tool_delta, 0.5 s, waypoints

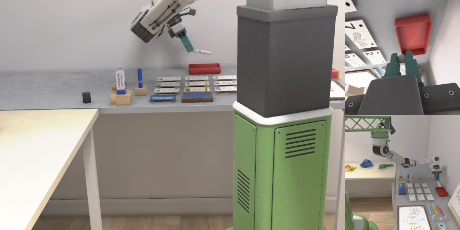R 60 392 2021, 46 89 1, -3 0 100, 15. Base. Camera 509, -1 33 95, 100 4 0

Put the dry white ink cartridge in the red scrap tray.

R482512522488485481485 B500500500
